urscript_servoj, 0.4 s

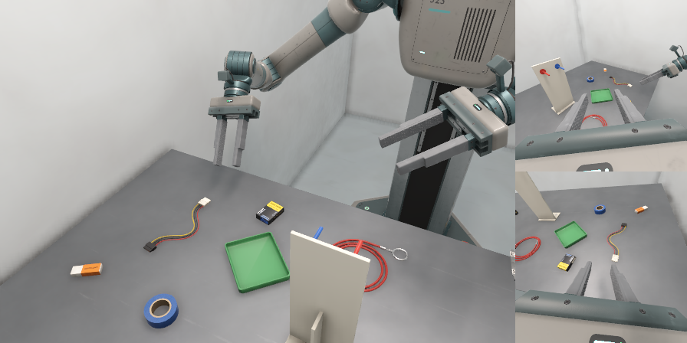R joints 8 47 3 124 -126 74 21, 598 -376 86, 67 28 -68, 17 -96 -22, 46. L joints 31 11 -17 137 -139 89 11, 582 21 248, 63 -68 -37, -70 -71 11, 64. Torso joints 676. Camera 1181 159 664, -63 -47 -62, -57 82 -5
servoj([0.1359, 0.8182, 0.0464, 2.1588, -2.2045, 1.2960, 0.3700]) # right
rq_move(164) # right
servoj([0.5362, 0.1930, -0.2948, 2.3918, -2.4317, 1.5460, 0.1890]) # left
rq_move(128) # left
set_torso([0.676])

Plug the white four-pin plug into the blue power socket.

servoj([0.6108, 0.7094, -0.3469, 1.8525, -2.3112, 1.7210, 0.4886]) # right
servoj([0.7073, 0.0850, -0.4588, 2.3179, -2.6634, 1.7801, 0.3954]) # left
